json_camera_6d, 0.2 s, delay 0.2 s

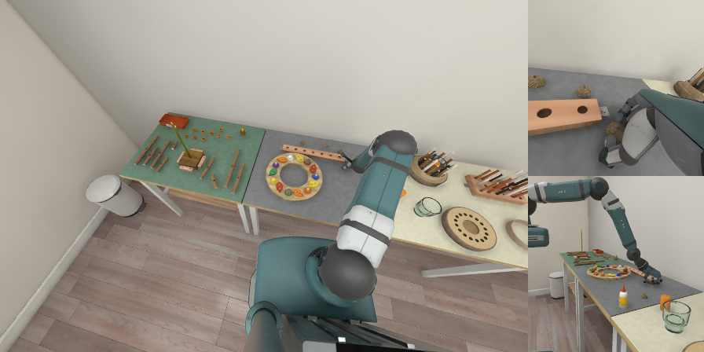R 489 -63 1068, -20 26 95, 82 -49 30, 18, tips 17 20 107, 18 62 109, 6 44 66. Base. Camera 873, 0 -53 -85
{"arm": {"position": [0.489, -0.063, 1.068], "rotation": [-0.536, -0.836, 0.115, 0.821, -0.485, 0.302], "gripper": 0.018, "thumb": [0.017, 0.020, 0.107], "index": [0.018, 0.062, 0.109], "middle": [0.006, 0.044, 0.066]}, "base": [0.000, 0.000, 0.000]}

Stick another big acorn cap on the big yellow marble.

{"arm": {"position": [0.464, -0.076, 1.035], "rotation": [-0.566, -0.818, 0.104, 0.798, -0.512, 0.317], "gripper": 0.003, "thumb": [0.017, 0.022, 0.105], "index": [0.019, 0.058, 0.107], "middle": [0.006, 0.044, 0.066]}, "base": [0.000, 0.000, 0.000]}
